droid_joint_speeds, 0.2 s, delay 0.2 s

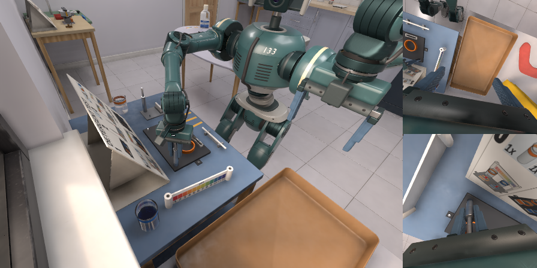R joints 97 -4 -110 54 -72 78 16, 540 42 77, 0 0 -100, 62 -78 -1, 18. L joints -18 130 33 90 128 -98 20, 412 373 347, 0 0 -100, 0 100 0, 110. Torso joints 383. Base. Camera 818 429 599, -53 -52 -67, -74 67 7

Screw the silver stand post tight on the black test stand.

[0.06, -0.01, -0.12, 0.01, 0.11, -0.07, 1.91, 1.00, 0.00, 0.00, 0.00, 0.00, 0.00, 0.00, 0.00, 0.00, 0.000, 0.000, 0.000, 0.00]
